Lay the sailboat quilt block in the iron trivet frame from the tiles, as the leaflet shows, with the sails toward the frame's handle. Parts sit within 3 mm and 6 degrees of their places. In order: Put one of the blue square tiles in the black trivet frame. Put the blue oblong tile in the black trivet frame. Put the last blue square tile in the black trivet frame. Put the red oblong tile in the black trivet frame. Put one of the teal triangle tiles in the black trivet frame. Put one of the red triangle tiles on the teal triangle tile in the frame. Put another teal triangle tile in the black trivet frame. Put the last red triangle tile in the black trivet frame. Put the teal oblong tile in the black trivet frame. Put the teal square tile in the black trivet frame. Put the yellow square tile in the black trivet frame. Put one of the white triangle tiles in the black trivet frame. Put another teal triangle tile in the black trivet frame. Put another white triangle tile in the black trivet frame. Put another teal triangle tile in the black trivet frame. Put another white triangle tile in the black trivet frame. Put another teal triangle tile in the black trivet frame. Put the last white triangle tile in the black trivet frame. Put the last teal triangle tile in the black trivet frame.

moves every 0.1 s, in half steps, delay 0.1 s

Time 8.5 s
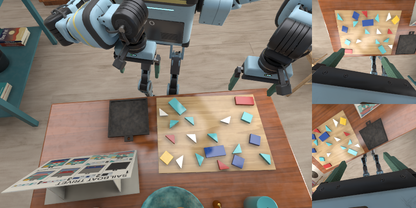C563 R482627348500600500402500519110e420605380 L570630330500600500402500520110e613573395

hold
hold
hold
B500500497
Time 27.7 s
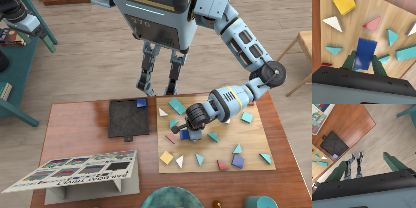C563 R387628381500600500409500540110e359598449 L531710322500600500488500599047e601646356

L409500554500502500500
L409498554
L409498554500502500500
L409500554e424526479
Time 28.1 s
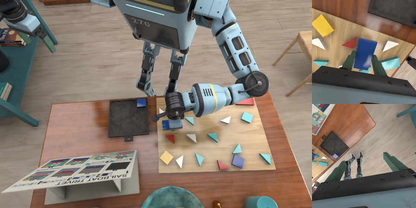C563 R387628381500600500409500540110e359598449 L511710334500600500489500599047e588653351

L409500554500502500500e418522480
L409498554
L409500556500502502500
L409500554
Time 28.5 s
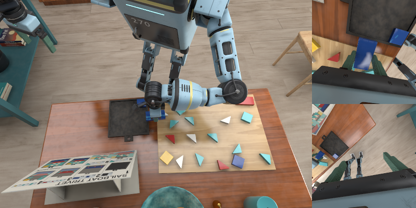C563 R386628381500600500409500540110e359598449 L490710346500600500490500600047e570659347

L409498554500502500500
L409498554
L409502554500502500500
L418508549
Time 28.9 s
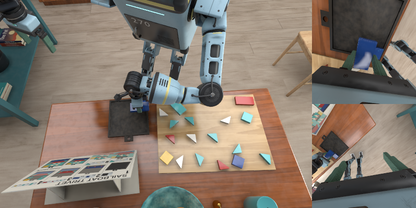C563 R386628381500600500409500540110e359598449 L470710358500600500491500600047e548664348

L431514542500502502500
L450526531e452506517
L468532518
L485528508
